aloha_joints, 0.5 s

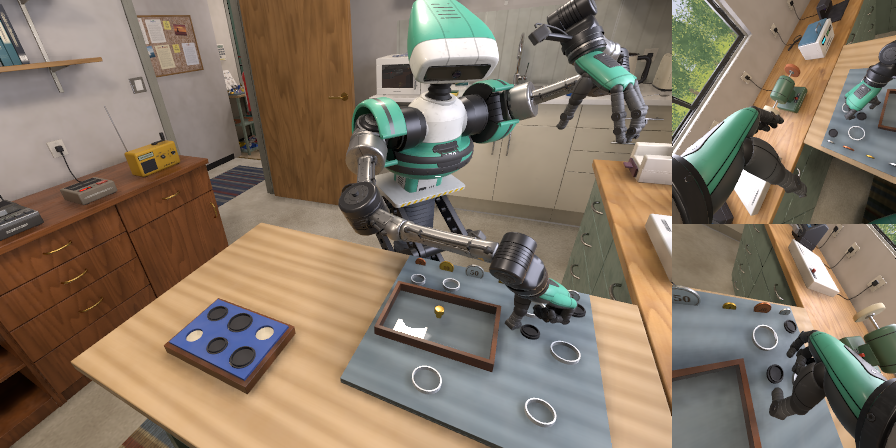R joints 76 35 -57 64 98 -81 -66, 604 -171 46, 0 0 -100, 5 100 0, 35, tips 16 12 111, 15 81 112, 7 43 74, -10 40 66, -21 39 59. L joints 124 27 -73 98 79 -102 68, 493 27 362, 0 0 -100, -100 0 0, 96, tips 15 12 123, 21 -106 124, 4 -106 125, -13 -107 122, -28 -104 102. Torso joints 197. Base. Camera 905 -671 564, -81 31 -49, 39 92 -8
[2.161, 0.477, -1.275, 1.719, 1.384, -1.781, 1.192, 1.00, 0.015, 0.012, 0.123, 0.021, -0.106, 0.124, 0.004, -0.106, 0.125, -0.013, -0.107, 0.122, -0.028, -0.104, 0.102, 1.331, 0.619, -0.996, 1.119, 1.709, -1.422, -1.153, 0.36, 0.016, 0.012, 0.111, 0.015, 0.081, 0.112, 0.007, 0.043, 0.074, -0.010, 0.040, 0.066, -0.021, 0.039, 0.059, 0.197, 0.000, 0.000, 0.000]

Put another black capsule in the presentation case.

[2.161, 0.477, -1.275, 1.719, 1.384, -1.781, 1.191, 1.00, 0.015, 0.012, 0.123, 0.021, -0.106, 0.124, 0.004, -0.106, 0.125, -0.013, -0.107, 0.122, -0.028, -0.104, 0.102, 1.323, 0.608, -0.999, 1.106, 1.700, -1.412, -1.172, 0.36, 0.016, 0.013, 0.110, 0.015, 0.081, 0.112, 0.007, 0.043, 0.075, -0.010, 0.040, 0.066, -0.021, 0.039, 0.059, 0.197, 0.000, 0.000, 0.000]
